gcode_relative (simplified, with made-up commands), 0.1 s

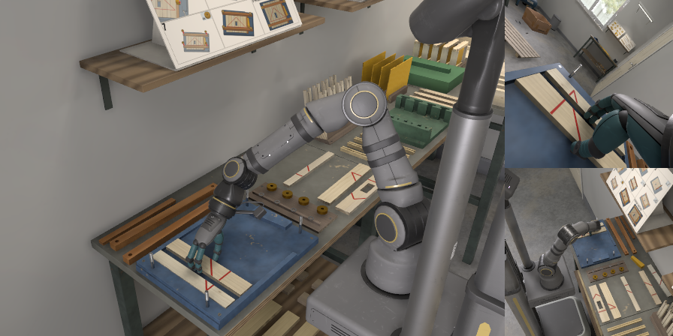R 388 276 35, 2 11 -99, 1 99 11, 42, tips 12 12 105, 18 66 106, 3 67 106. Base. Camera -238 831 807, 56 -64 -53, -76 -66 -1

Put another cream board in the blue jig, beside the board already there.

G91 G1 X0.2 Y3.9 Z0.2 A0.3 B0.1 C0.0 S43.9
M100 (thumb) 1.0 0.1 0.0
